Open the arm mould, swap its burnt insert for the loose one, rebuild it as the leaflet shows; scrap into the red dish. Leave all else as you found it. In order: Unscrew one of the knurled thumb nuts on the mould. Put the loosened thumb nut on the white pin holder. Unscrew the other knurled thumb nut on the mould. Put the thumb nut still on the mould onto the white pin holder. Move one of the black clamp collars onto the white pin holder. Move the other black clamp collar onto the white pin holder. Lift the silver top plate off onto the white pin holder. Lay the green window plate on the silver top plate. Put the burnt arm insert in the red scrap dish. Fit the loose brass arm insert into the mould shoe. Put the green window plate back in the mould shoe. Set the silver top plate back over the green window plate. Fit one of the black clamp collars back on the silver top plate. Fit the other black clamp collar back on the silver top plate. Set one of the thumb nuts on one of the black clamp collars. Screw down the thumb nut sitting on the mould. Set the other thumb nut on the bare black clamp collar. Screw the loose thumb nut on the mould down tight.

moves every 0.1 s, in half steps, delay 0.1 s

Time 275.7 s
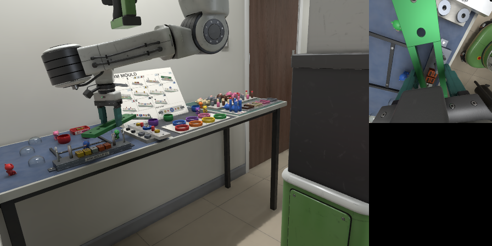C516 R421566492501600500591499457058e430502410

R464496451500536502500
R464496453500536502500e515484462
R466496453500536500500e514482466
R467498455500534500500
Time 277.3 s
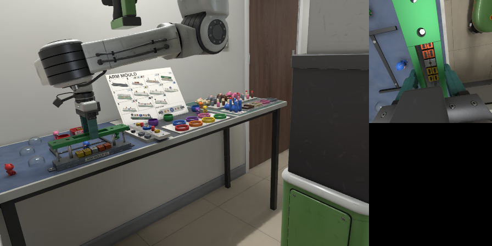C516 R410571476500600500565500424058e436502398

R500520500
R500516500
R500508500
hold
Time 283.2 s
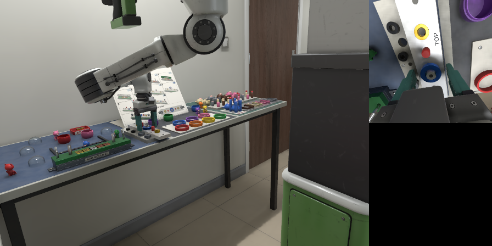C516 R451585534500600500577500564068e428522455

R500510500
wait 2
R500500500500500500460
R500500500500500500460
R500498500500500500460
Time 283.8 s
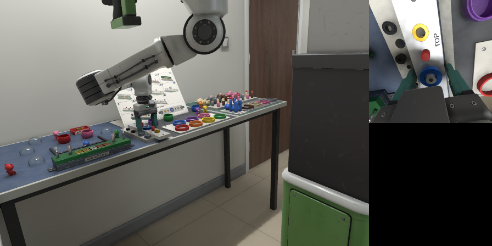C516 R451586534500600500577500564068e429523455

R500498500500500500460
R500498500500500500460
R500498500500500500490
R500498500500500500490
R500498500500500500490
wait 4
R500482500
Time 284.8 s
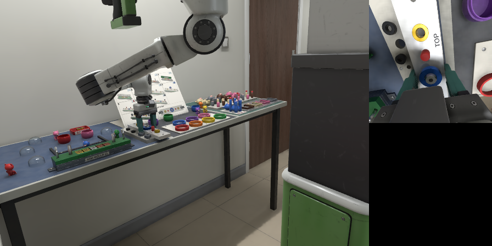C516 R451586534500600500577500564058e429523455

R500462500e490476500
R498426498e485458503
R495402493500504500500e482448497
R484412477500518500500e484454479
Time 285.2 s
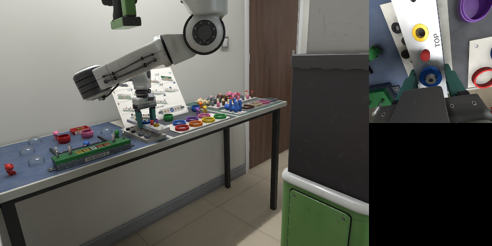C516 R451571533500600500579500562058e426516455

R473444461500532500500e485464457
R464472451500536500500e490476443
R464486451500536500500e494482442
R464496451500538500500e498486445
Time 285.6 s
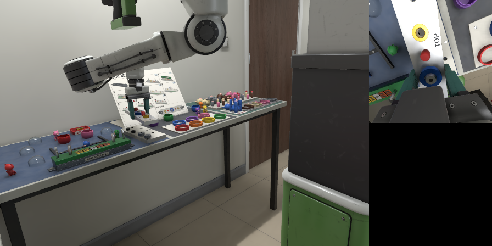C516 R443566523500600500592500538058e424510444

R464496451500538500500e500486445
R463494449500536500500e501484439
R462494450500536500500e502484442
R464496451500538500500e505488448
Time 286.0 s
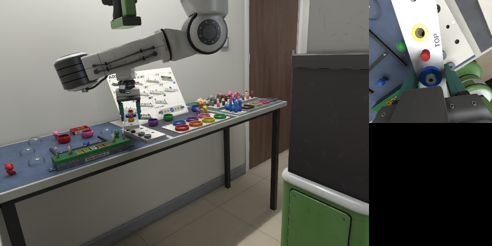C516 R437566513500600500599500515058e425508432

R464496451500538500500e507488448
R465494449500536500500e508482445
R465494449500536502500
R464494451500538502500
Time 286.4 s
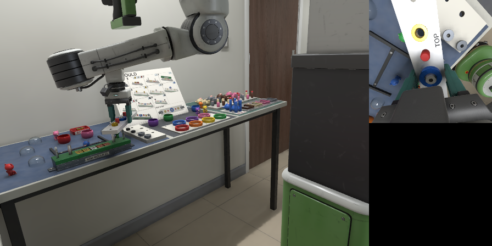C516 R429566503500600500599500487058e427505420

R462494450498538500500
R462494450500538500500
R464494451500538500500
R465494449500536500500
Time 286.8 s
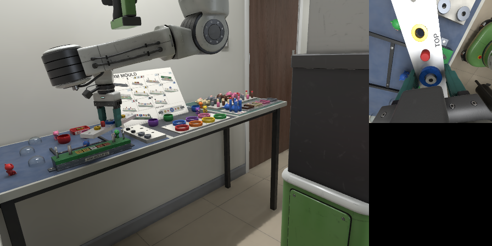C516 R421566491500600500590500456058e430503410

R464494451500536500500
R464494451500538500500e515482462
R464494451500538502500e514480466
R466494453500534502500e517488464
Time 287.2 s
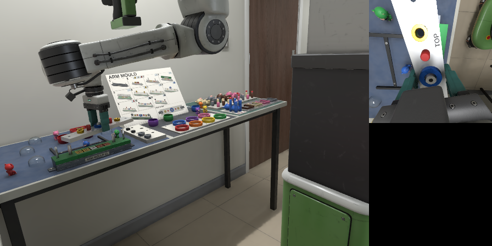C516 R413566480500600500574500433058e433500402

R471498458500530500500e516494470
R482506474500520500500e509498483
R492514488500510500500e503502496
R498510498
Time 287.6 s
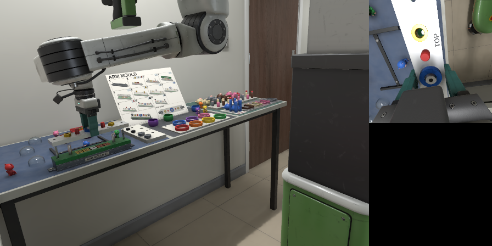C516 R410569476500600500565500424058e436500398

hold
hold
hold
R500502500500502500500
R500510500
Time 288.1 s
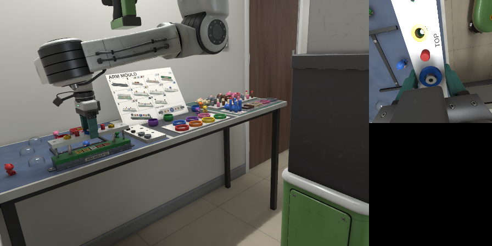C516 R410569476500600500565500424058e436501398

R500518500
R500518500
R500518500
R500514500
